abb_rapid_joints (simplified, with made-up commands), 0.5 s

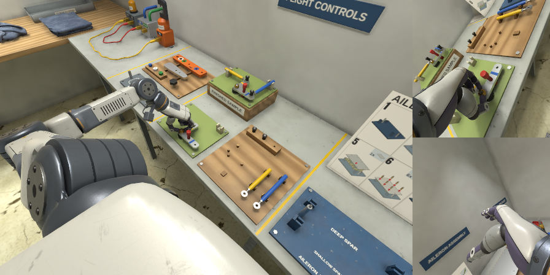R joints 32 54 23 137 28 -89 92, 478 -427 529, 94 20 -26, 29 -89 36, 96, tips 15 -12 123, 21 106 124, 4 106 125, -13 107 122, -28 104 102. L joints -39 58 35 101 93 -61 -52, 365 510 30, 0 0 -100, -82 57 -1, 7, tips 19 -31 107, 18 -61 108, 6 -45 70, -10 -42 62, -21 -41 56. Torso joints 766. Base. Head 49 50. Camera 100 58 605, 42 49 -77, 76 -65 0
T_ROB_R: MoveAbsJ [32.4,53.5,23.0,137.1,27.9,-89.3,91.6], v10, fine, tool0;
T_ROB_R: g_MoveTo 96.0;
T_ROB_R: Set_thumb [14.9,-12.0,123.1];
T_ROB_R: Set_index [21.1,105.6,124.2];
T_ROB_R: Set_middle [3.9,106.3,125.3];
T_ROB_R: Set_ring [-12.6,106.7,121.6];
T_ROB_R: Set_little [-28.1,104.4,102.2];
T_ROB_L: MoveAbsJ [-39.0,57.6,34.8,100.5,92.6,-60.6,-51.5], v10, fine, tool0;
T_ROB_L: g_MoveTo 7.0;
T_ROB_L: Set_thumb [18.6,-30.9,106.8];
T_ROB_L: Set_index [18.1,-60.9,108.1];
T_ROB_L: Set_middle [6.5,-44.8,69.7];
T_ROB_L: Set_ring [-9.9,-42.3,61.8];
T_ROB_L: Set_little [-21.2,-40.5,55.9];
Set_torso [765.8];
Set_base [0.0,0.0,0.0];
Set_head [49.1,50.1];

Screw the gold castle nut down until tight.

T_ROB_R: MoveAbsJ [32.5,53.6,22.8,137.0,27.8,-89.3,91.7], v10, fine, tool0;
T_ROB_L: MoveAbsJ [-38.9,57.7,34.7,100.4,92.6,-60.5,-51.6], v10, fine, tool0;
T_ROB_L: g_MoveTo 0.0;
T_ROB_L: Set_thumb [16.2,-40.5,103.7];
T_ROB_L: Set_index [20.2,-51.4,104.7];
T_ROB_L: Set_middle [6.5,-44.8,69.3];
T_ROB_L: Set_ring [-10.0,-42.2,61.4];
T_ROB_L: Set_little [-21.2,-40.6,55.5];
Set_head [49.0,50.1];
